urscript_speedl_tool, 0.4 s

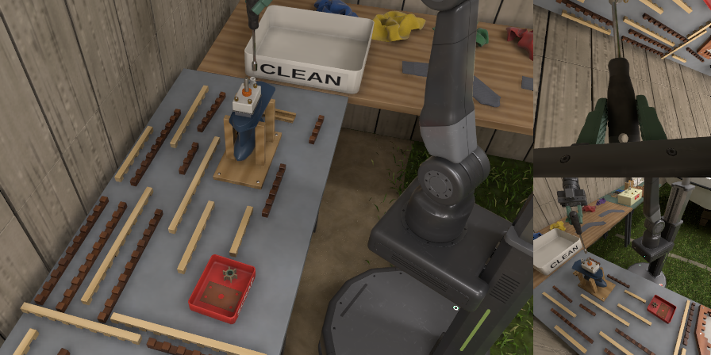R -27 615 1113, -68 67 -31, 40 -2 -92, 32. Base. Camera 1115, 0 74 67, 100 0 0

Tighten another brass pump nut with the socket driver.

speedl(in_tool([-0.072, 0.083, 0.022, -0.73, 0.03, -0.67]), a=5)
rq_move(254)
set_base([0.000, 0.000, 0.000])
